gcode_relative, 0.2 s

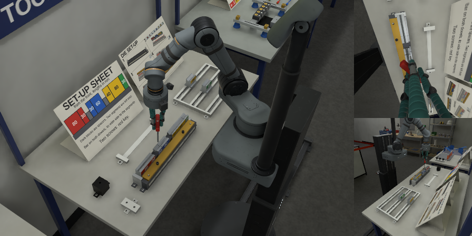R 435 144 1075, 2 1 -100, 83 56 2, 27. Base. Camera -223 1033 2295, 36 -58 -73, -85 -53 0

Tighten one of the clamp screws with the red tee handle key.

G91 G1 X-19.1 Y-51.0 Z-0.3 A0.0 B0.0 C5.5 S17.0
